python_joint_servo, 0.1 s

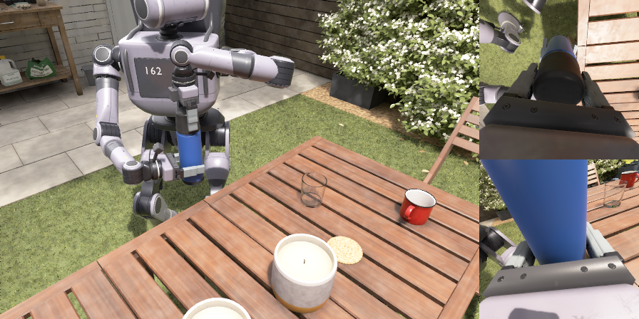R joints 38 -3 -43 63 -73 82 -85, 369 133 802, -50 86 -11, 86 51 0, 79. L joints 101 32 -79 109 -75 103 -159, 377 120 962, -1 0 -100, 85 53 0, 73. Torso joints 266. Camera 1278 343 1428, -83 -6 -55, -7 100 1
right.servo_j([0.670, -0.052, -0.756, 1.097, -1.281, 1.424, -1.485])
right.gripper.move(0.079)
left.servo_j([1.769, 0.554, -1.378, 1.896, -1.306, 1.794, -2.767])
left.gripper.move(0.073)
torso.move(0.266)

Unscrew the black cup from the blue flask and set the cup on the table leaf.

right.servo_j([0.632, -0.015, -0.765, 1.179, -1.290, 1.332, -1.449])
right.gripper.move(0.055)
left.servo_j([1.798, 0.558, -1.408, 1.891, -1.289, 1.773, -2.393])
left.gripper.move(0.055)
